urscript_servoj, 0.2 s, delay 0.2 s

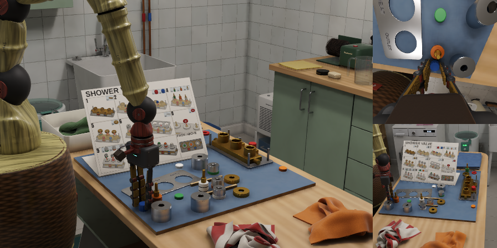R joints 32 6 46 112 0 15 -51, 355 -201 42, 0 0 -100, 33 -94 0, 27. Torso joints 329. Base. Camera -146 -1507 755, 42 85 -32, 90 -44 1
servoj([0.5583, 0.1114, 0.7944, 1.9621, 0.0025, 0.2700, -0.8981])
rq_move(203)
set_torso([0.329])
set_base([0.000, 0.000, 0.0000])

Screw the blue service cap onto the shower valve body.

servoj([0.5580, 0.0765, 0.7737, 1.9833, 0.0016, 0.3052, -0.9189])
rq_move(222)
